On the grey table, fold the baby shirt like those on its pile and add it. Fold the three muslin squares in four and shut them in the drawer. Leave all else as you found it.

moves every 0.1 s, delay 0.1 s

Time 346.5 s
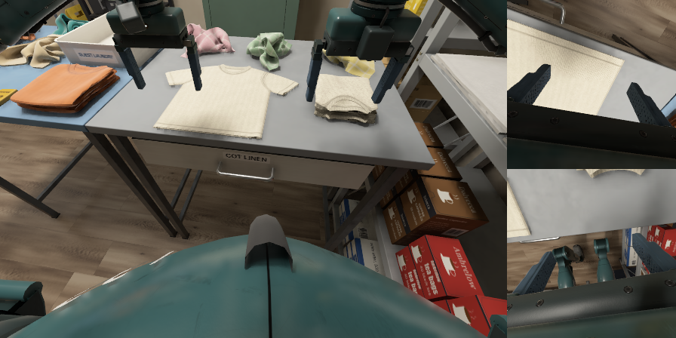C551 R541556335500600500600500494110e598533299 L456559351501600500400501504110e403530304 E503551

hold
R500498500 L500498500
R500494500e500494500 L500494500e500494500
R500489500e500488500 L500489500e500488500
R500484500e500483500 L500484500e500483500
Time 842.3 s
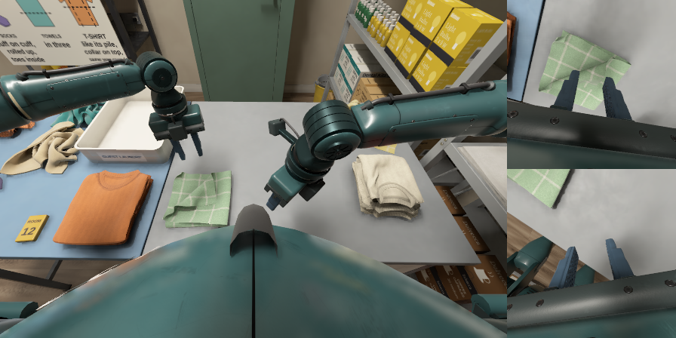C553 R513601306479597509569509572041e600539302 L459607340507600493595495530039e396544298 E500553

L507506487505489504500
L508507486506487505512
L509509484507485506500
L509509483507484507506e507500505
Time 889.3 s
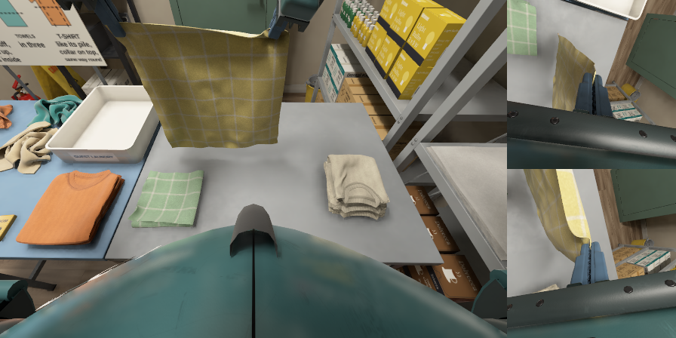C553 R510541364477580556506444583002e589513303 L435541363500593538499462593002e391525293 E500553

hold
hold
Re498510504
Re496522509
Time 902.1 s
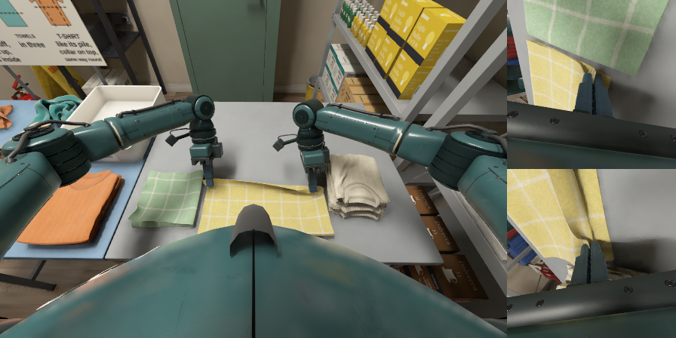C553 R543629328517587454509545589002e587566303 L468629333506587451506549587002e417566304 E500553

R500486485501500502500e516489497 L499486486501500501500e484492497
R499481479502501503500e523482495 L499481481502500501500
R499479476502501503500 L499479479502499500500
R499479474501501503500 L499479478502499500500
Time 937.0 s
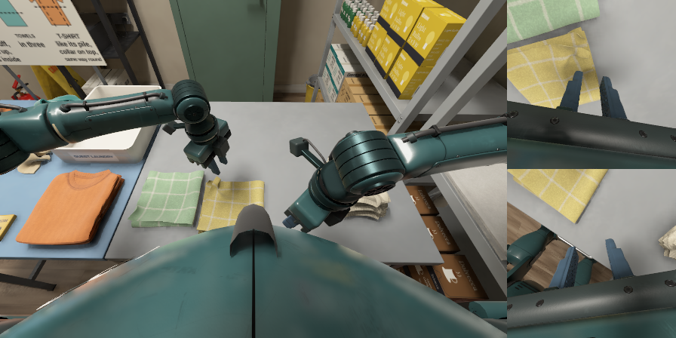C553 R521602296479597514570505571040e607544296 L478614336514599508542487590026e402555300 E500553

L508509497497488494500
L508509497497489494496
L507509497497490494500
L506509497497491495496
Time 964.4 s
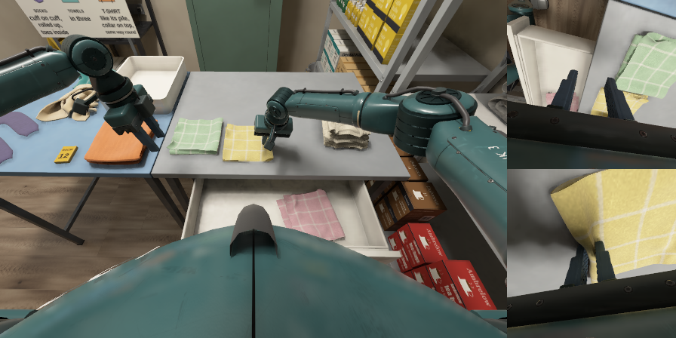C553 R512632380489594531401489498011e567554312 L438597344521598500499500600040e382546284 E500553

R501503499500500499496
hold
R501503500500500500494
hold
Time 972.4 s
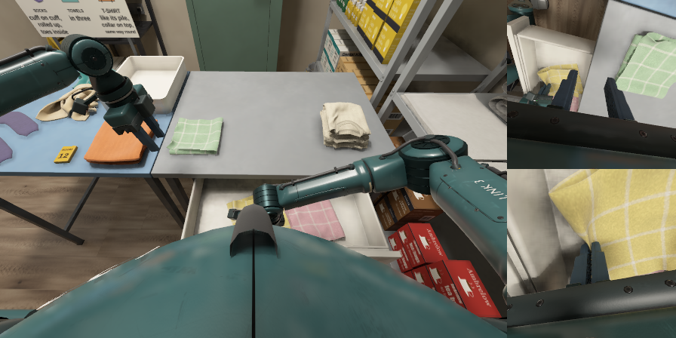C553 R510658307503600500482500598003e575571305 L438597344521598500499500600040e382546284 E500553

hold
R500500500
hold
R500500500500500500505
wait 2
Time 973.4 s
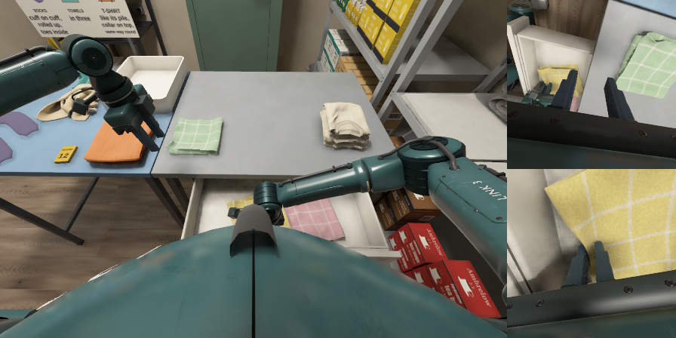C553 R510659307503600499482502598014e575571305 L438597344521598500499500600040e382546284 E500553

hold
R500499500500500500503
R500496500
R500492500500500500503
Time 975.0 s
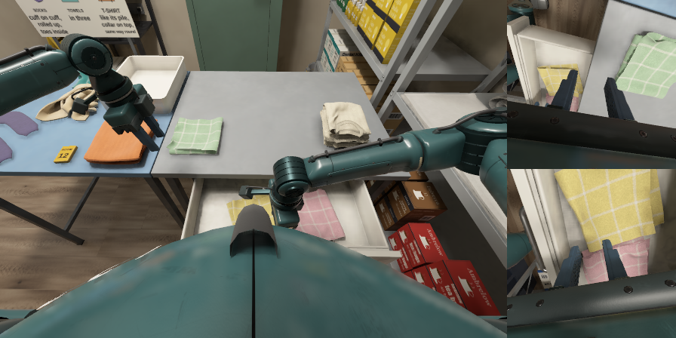C553 R517633308496600505487494599031e592555304 L438597344521598500499500600040e382546284 E500553

R519484504501503503503
R521484504501503503500
R523484504501503503495
R524485504501502503500
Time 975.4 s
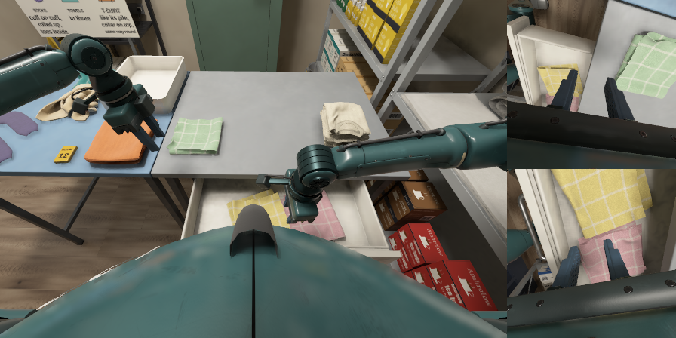C553 R527625310491599508492491599034e604550298 L438597344521598500499500600040e382546284 E500553

R523487504501502503500
R521488504501502503500
R518490503501502503500
R514492502501502502500
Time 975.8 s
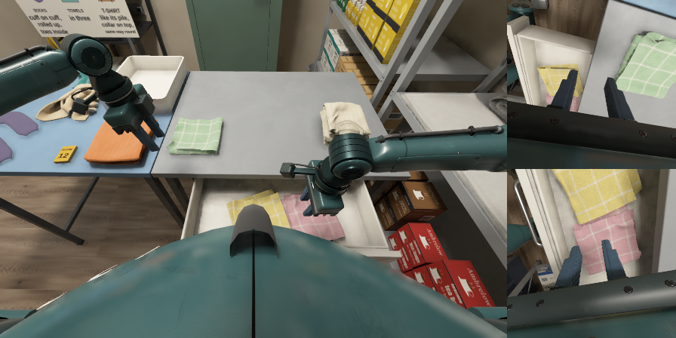C553 R535620312487599510495490599029e614547289 L438597344521598500499500600040e382546284 E500553

R507496501
R502499501
hold
hold
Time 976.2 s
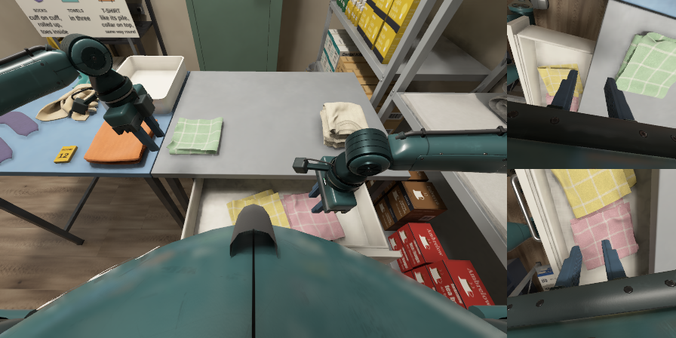C553 R538618312486598511497489599029e616546287 L438597344521598500499500600040e382546284 E500553

L502501504501496500500
L505503508501492501500
L507505511501490501500
L508505513501489501504
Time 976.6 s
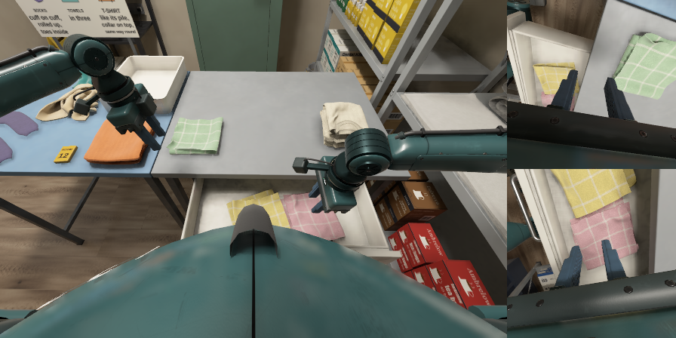C553 R538618312486598511497489599029e616546287 L439598346520598503492499600040e384546286 E500553

L508505514502487502500
L509505515502486502497
L510506516503485502500
L510506517503484502500
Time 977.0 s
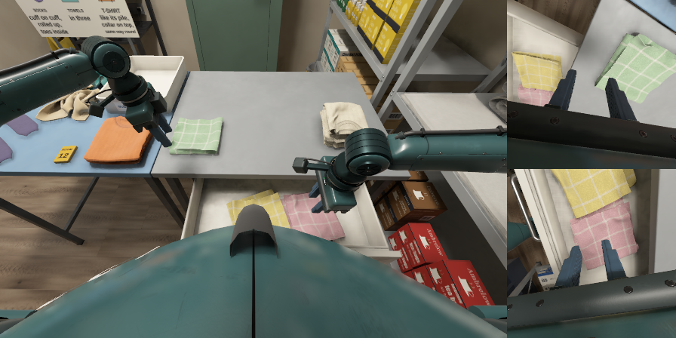C553 R538618312486598511497489599029e616546287 L443600353517598508472496596041e388548290 E500553

L510507517502484501500e512498512
L511507517502484501500e513499512
L511507518503483502500
L511507518503483502504
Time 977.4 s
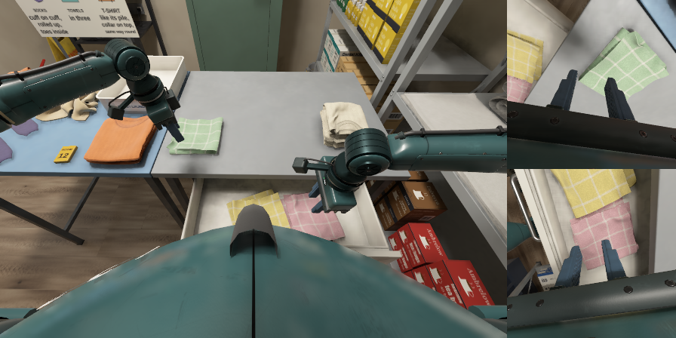C553 R538618312486598511497489599029e616546287 L448603360511598515450492586041e394548295 E500553

L511508517503483502500
L511508516502483502500
L510508515502484502497
L509508515503484502500
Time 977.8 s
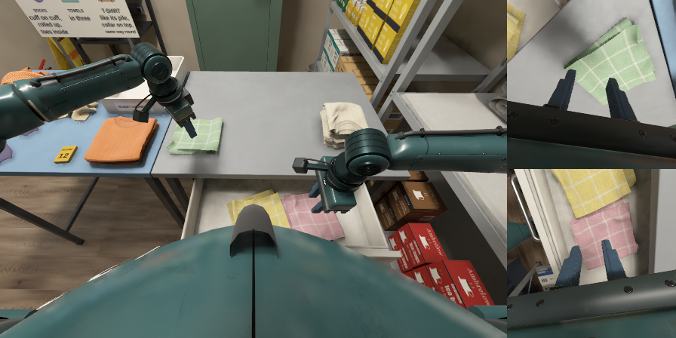C553 R538618312486598511497489599029e616546287 L453607368503598521428487568042e401550301 E500553

L510509514503484500500
L510510514503484498500
L510511515504484498500
L511513515504483498500
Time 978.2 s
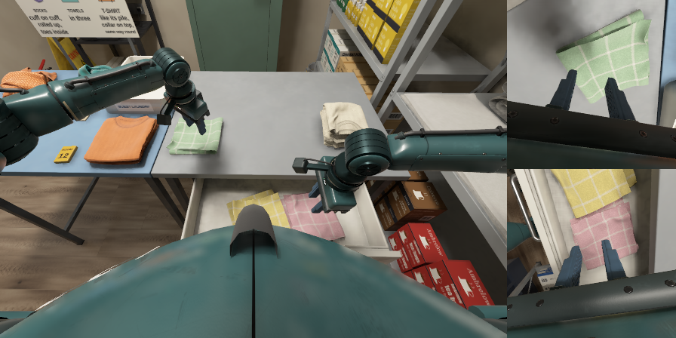C553 R538618312486598511497489599029e616546287 L456610374499597525415486551042e408552304 E500553

L511514514504482498500
L511513514504482497500
L511513514504483497500e519505506
L510513513503484498500
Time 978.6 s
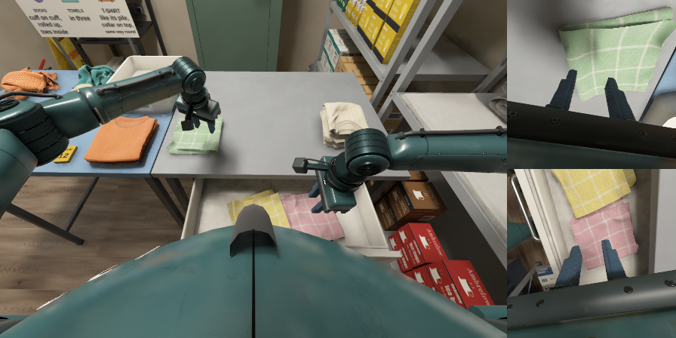C553 R538618312486598511497489599029e616546287 L461616380495596529404487526042e417556307 E500553

L509512512503485498500
L508511510503487498500
L506509508503489499500
L505507507502491499500
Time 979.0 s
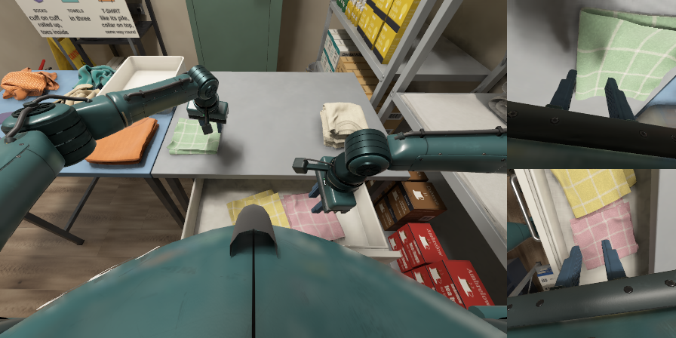C553 R538618312486598511497489599029e616546287 L465622385491595531401489504042e425559309 E500553

L503504504501495499500
hold
L500500500501500500500
hold
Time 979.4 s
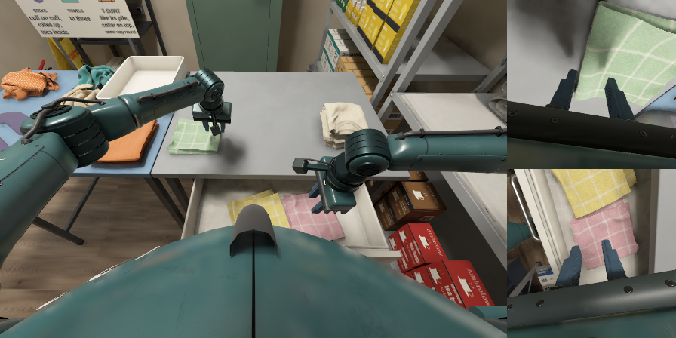C553 R538618312486598511497489599029e616546287 L466623386490594532401490498042e427559309 E500553

hold
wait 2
L500500501
hold
hold
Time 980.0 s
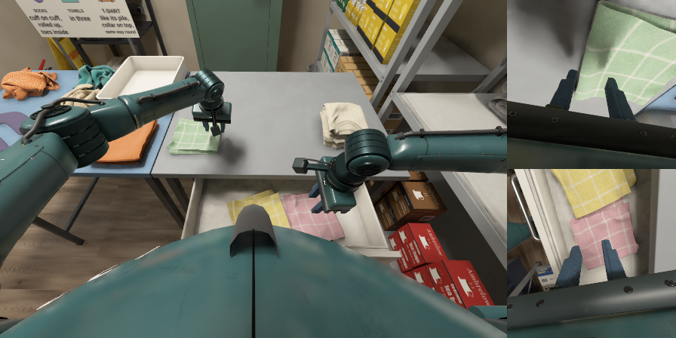C553 R538618312486598511497489599029e616546287 L466623386490594533401490498042e427559309 E500553

hold
L500503500
L500507500500500500504
L501510500
L501512500500500500497
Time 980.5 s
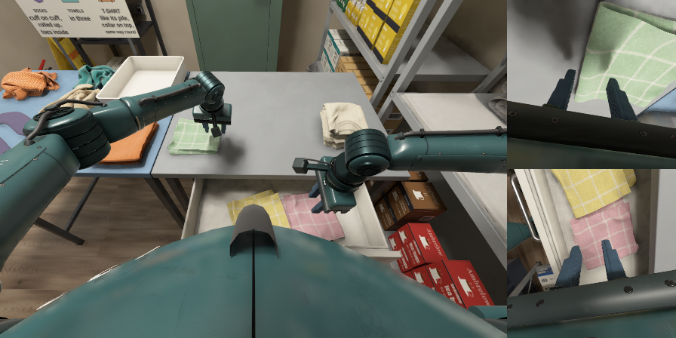C553 R538618312486598511497489599029e616546287 L466626386490594533401490498046e428560309 E500553

L501513500
L501512500
L500510500
L500508500
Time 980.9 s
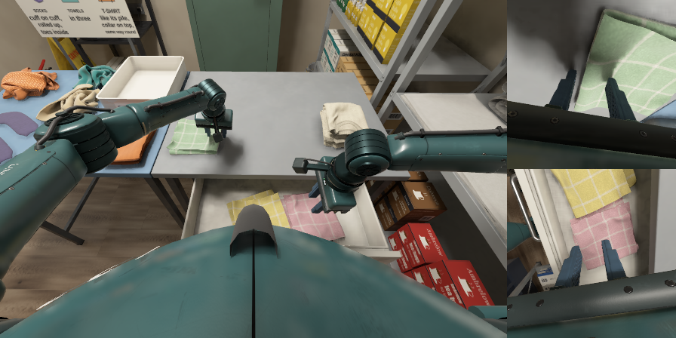C553 R538618312486598511497489599029e616546287 L466631386490594533401490498043e429563309 E500553

L500505500
L500502500500500500505
hold
L502503500500500500497
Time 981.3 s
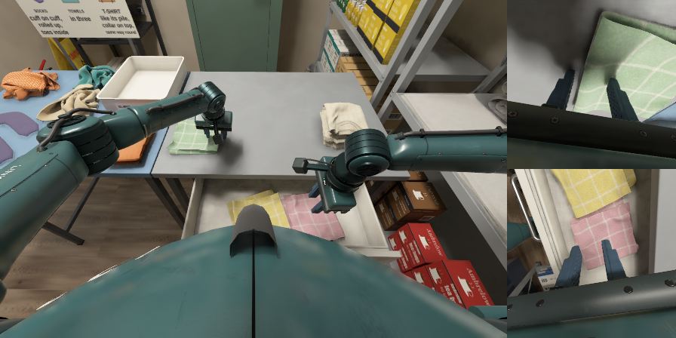C553 R538618312486598511497489599029e616546287 L466631387490594533401490498047e430563309 E500553

hold
hold
hold
L501503500499500500495
hold
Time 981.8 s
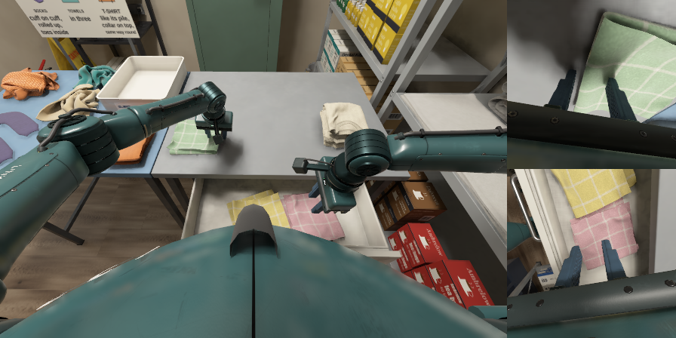C553 R538618312486598511497489599029e616546287 L466632387490594533401490498040e430563309 E500553

hold
hold
L499502500500500501494
hold
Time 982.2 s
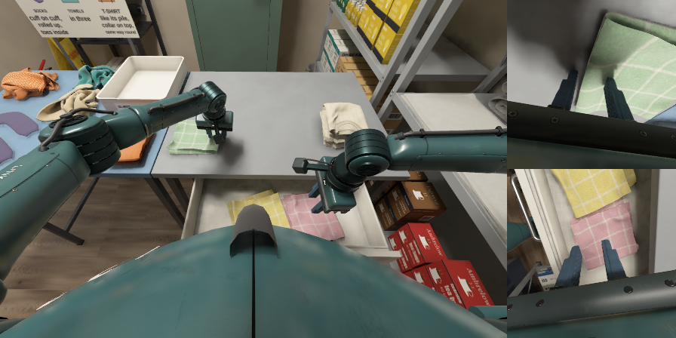C553 R538618312486598511497489599029e616546287 L467632387490594532400490498035e430563309 E500553

L498502500
hold
L498502500500499500494
hold
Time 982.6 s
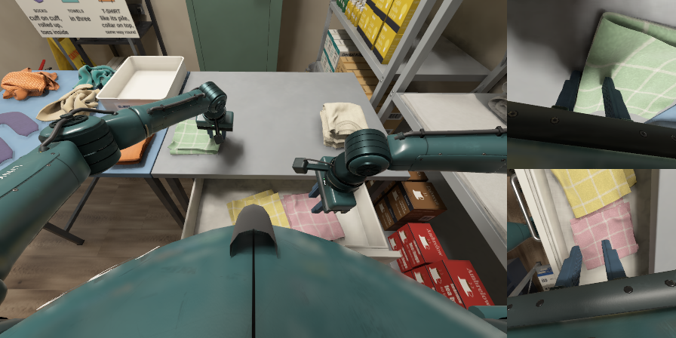C553 R538618312486598511497489599029e616546287 L466632387490594532401490497027e430563309 E500553

hold
hold
L499502500500500501494
hold
hold
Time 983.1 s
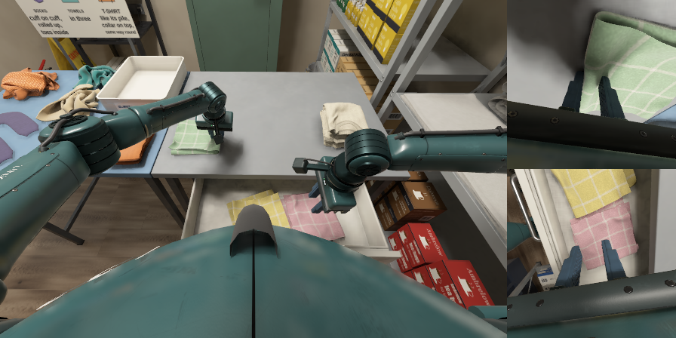C553 R538618312486598511497489599029e616546287 L466632387489594533401490497021e430563309 E500553

hold
L500502500500500500494
hold
hold
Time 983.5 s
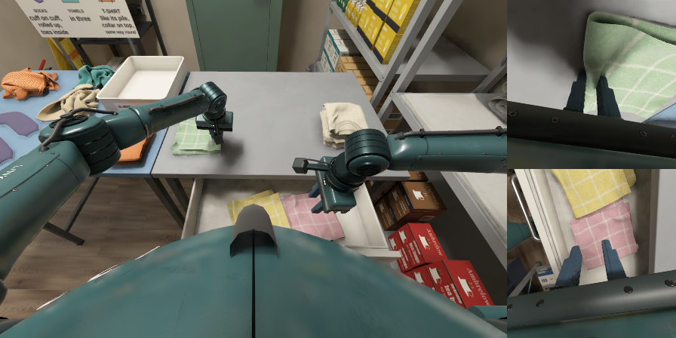C553 R538618312486598511497489599029e616546287 L466632387489594533401489497016e430563309 E500553

hold
L500502500499500499494
hold
L500503500500500500500
hold
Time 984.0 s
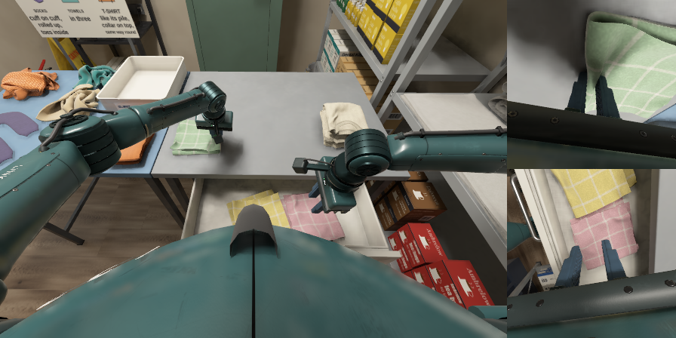C553 R538618312486598511497489599029e616546287 L466632387489594533401490497014e430563309 E500553

L500503499500500500493
hold
hold
hold
L500503500499500500494
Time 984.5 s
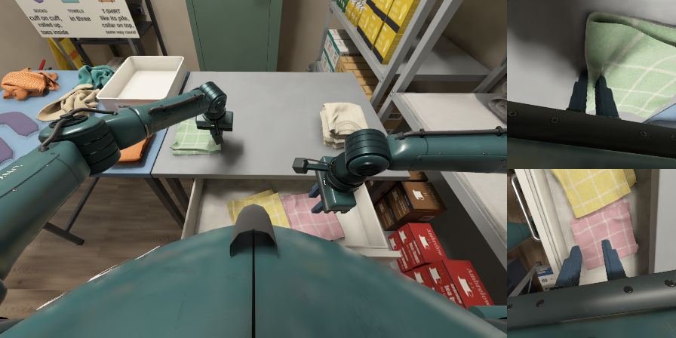C553 R538618312486598511497489599029e616546287 L466632387489594533401490497012e430563309 E500553

hold
hold
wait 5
L503502498500501500500
L508501497500502500500
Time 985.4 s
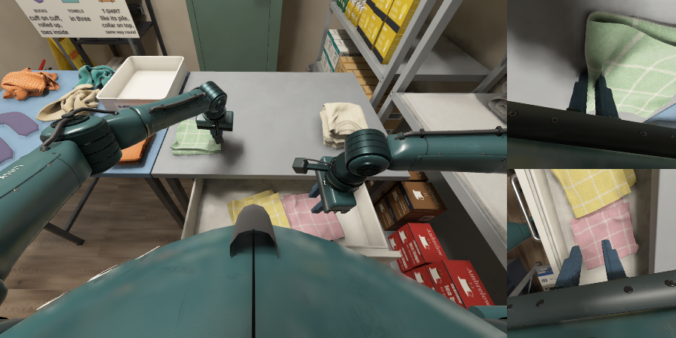C553 R538618312486598511497489599029e616546287 L467632387489594532401489498012e431563309 E500553

L511499496500503500500
L514497496499504501500
L515496495499504501500
L516496495500504501500e506495503
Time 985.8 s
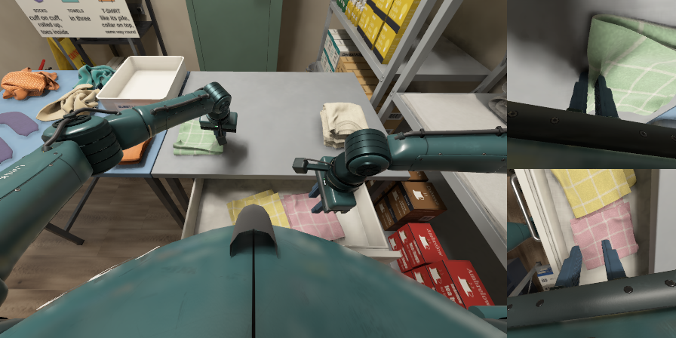C553 R538618312486598511497489599029e616546287 L471631385490594532401488502011e433563309 E500553

L516497494500505502500
L516497494499505502500
L516498492499506501500
L517498491499507501500
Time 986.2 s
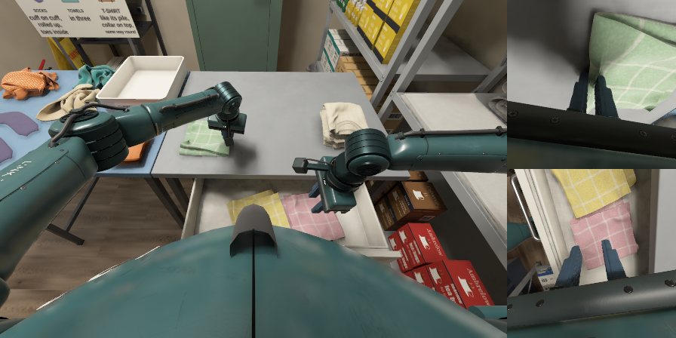C553 R538618312486598511497489599029e616546287 L479629382490594532402486511011e435562310 E500553

L518499488499508501500
L518499486499509502500
L515500485498510502500
L513500485498510502500
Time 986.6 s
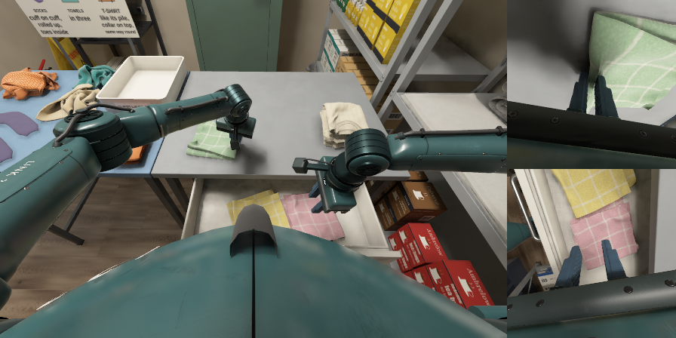C553 R538618312486598511497489599029e616546287 L486629377492594532404484522011e436562310 E500553

L511500484498511502500
L508500483498511502500
L506500482498512501500
L505500482498513501500
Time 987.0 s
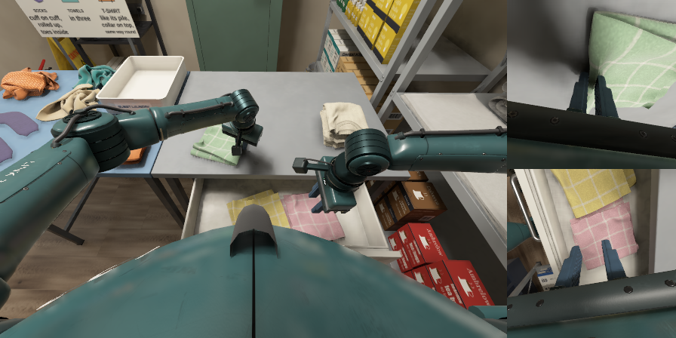C553 R538618312486598511497489599029e616546287 L490629369495595531410482540011e433562309 E500553

L504500482498513502500e491496500
L504500482498513502500
L501499483498514502500
L499500482499514502500
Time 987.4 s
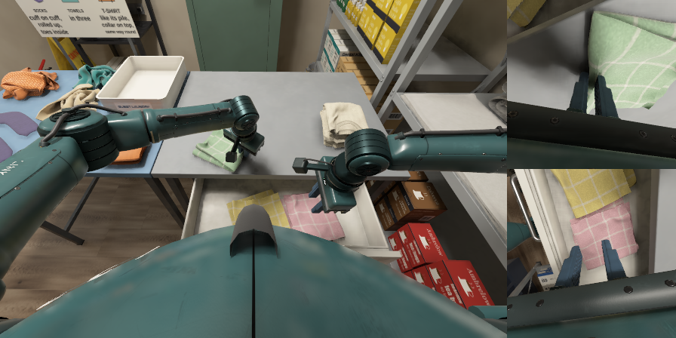C553 R538618312486598511497489599029e616546287 L492629362498596529419481556011e429561309 E500553

L496500482499514502500
L494500483499515502500
L492500484498515502500
L492500484498514502500
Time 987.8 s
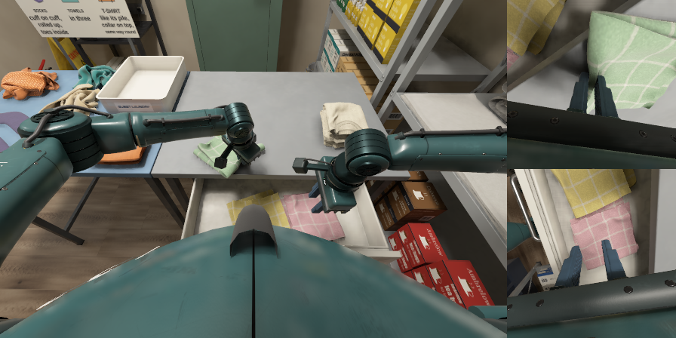C553 R538618312486598511497489599029e616546287 L490629355501596528434480572011e422560308 E500553

L493500484499514502500
L492501484499514502500
L491502484499514502500
L490502483499514502500e485494496
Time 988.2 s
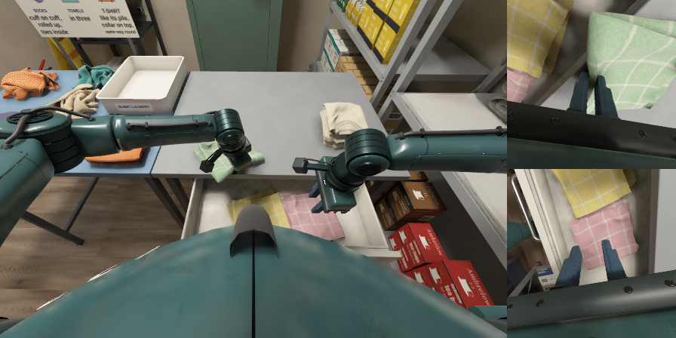C553 R538618312486598511497489599029e616546287 L486629347504597526454479586011e416559306 E500553

L491501484499514502500
L491501486499513502500
L492502488499511501500
L494501491499508501500
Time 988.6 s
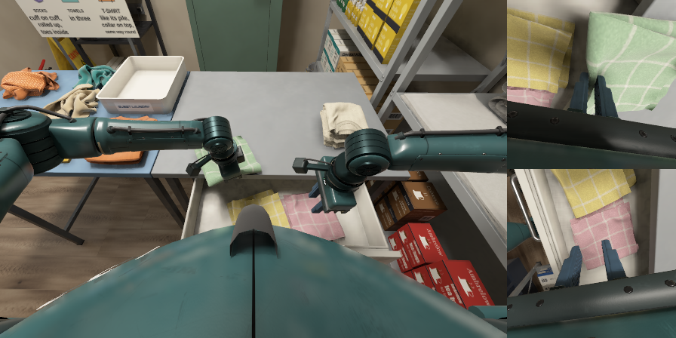C553 R538618312486598511497489599029e616546287 L483629341506597524470479593011e410557304 E500553

L496501495499504501500
L499500498
hold
hold
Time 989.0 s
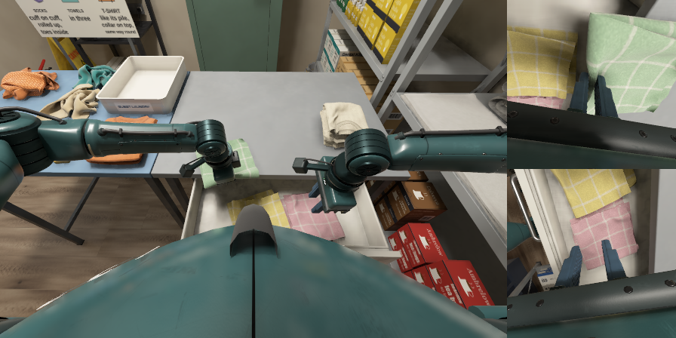C553 R538618312486598511497489599029e616546287 L481630339507597522476480595011e409557303 E500553

L500501494501501500500
L501502488
L501504483501501501500
L501504480500502501500
